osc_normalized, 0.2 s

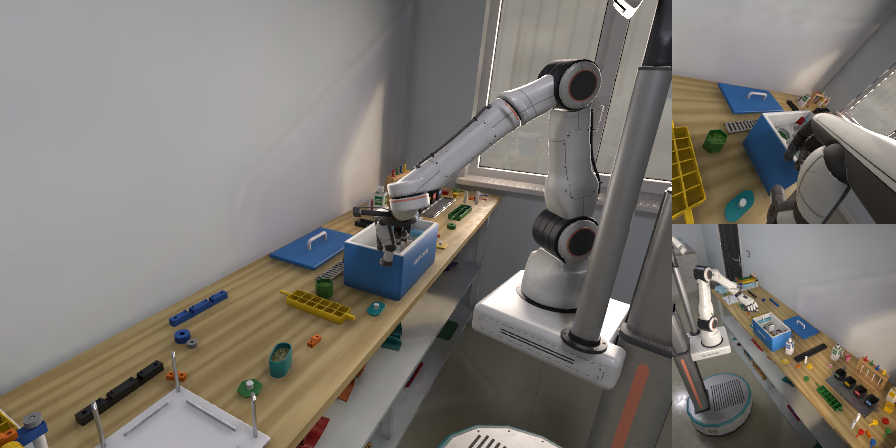R 449 227 171, 12 -10 -99, 71 -69 16, 28, tips 22 29 161, 24 94 157, 9 61 105, -14 57 94, -30 55 85. Base. Camera -205 1085 666, 65 -67 -35, -71 -70 2

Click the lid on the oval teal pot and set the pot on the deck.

[-0.016, 0.031, -0.084, -0.013, -0.002, -0.217, 0.76, 0.012, 0.069, -0.032, 0.005, -0.010, -0.001, 0.000, 0.000, 0.000, 0.000, 0.000, 0.000, 0.000, 0.000, 0.000, 0.000, 0.000, 0.000]
